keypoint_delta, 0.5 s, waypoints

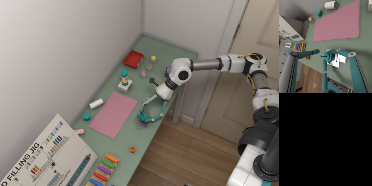R 20 1120 681, -60 70 -39, 59 72 37, 39, tips 0 -31 200, 21 9 199, -21 9 199. Base. Camera 1161, 0 81 59, 100 0 0

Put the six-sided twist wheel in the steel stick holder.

R500514500509511505491489495i488498497m512498497 B500500500
